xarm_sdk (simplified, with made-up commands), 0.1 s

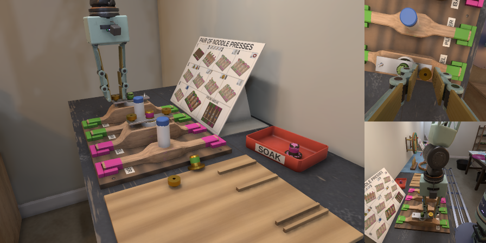R 548 177 100, 0 0 -100, -100 -4 0, 35. Camera 398 -697 329, 38 85 -37, 90 -42 -3
arm.set_servo_cartesian([547.8, 176.6, 99.9, 179.9, -0.1, -87.7])
arm.set_gripper_position(168)

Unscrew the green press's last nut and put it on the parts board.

arm.set_servo_cartesian([547.8, 176.7, 99.9, 180.0, 0.0, -90.1])
